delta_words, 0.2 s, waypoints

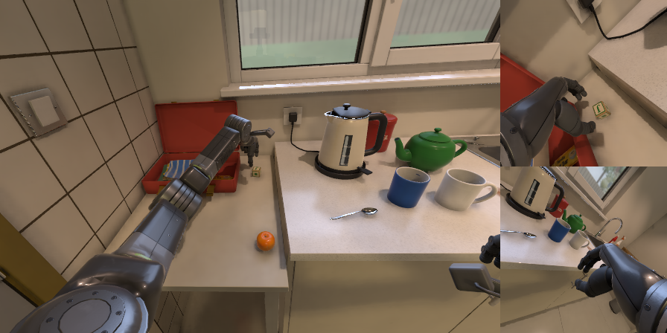R 364 331 184, 25 91 34, 54 -42 73, 20, tips 15 29 124, 23 64 125, 6 65 125, -10 40 66, -21 39 60. L -13 426 739, 2 100 8, -21 9 -97, 58, tips 15 -11 124, 23 -83 125, 6 -83 125, -10 -41 66, -21 -39 59. Base. Head 43 28. Camera 1353, -3 53 85, 100 6 0

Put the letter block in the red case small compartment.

R right 0 close 1t500500500i500500500m500500500r500500500l500500500 L right 10 down 20 away 2 cw 1t500500500i500500500m500500500r500500499l500500500 B500500500 E500500
